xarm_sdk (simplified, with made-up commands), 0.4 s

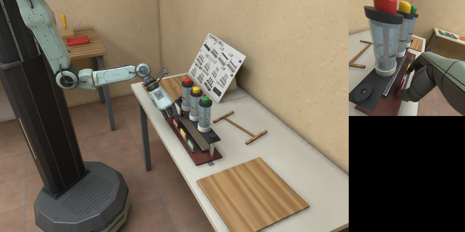R 535 289 91, 21 30 -93, 83 -56 0, 39, tips 20 16 149, 20 95 150, 8 52 89, -13 49 80. Base. Camera 1184 -657 898, -46 67 -58, 83 55 -2
arm.set_servo_cartesian([535.2, 289.0, 90.6, 179.8, -21.3, 56.3])
arm.set_gripper_position(285)
arm.move_thumb(19.7, 16.1, 148.7)
arm.move_index(19.8, 95.4, 150.3)
arm.move_middle(8.2, 52.5, 89.3)
arm.move_ring(-13.3, 48.7, 79.6)
base.move(0.0, 0.0, 0.0)

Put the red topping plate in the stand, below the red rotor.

arm.set_servo_cartesian([505.2, 244.3, 160.0, 179.8, -21.1, 56.3])
arm.set_gripper_position(406)
arm.move_thumb(19.8, 3.7, 148.7)
arm.move_index(19.8, 108.2, 150.3)
arm.move_middle(8.2, 53.0, 88.6)
arm.move_ring(-13.3, 48.7, 79.0)
base.move(-0.1, 0.0, 0.0)
